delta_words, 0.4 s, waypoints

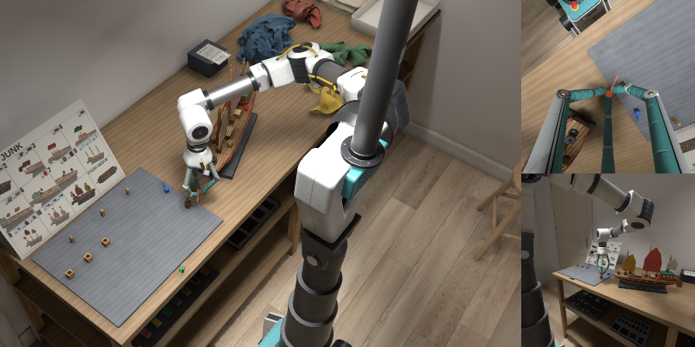R -126 1446 1164, 0 100 -1, -99 0 15, 10, tips 0 -10 199, 12 7 200, -10 5 199. Base. Camera 1524, 3 76 65, 100 -5 0

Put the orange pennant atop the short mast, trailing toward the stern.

R right 57 up 50 away 48 tipnear 1 cw 27 close 10t500502499i491495497m508499498 B500500500
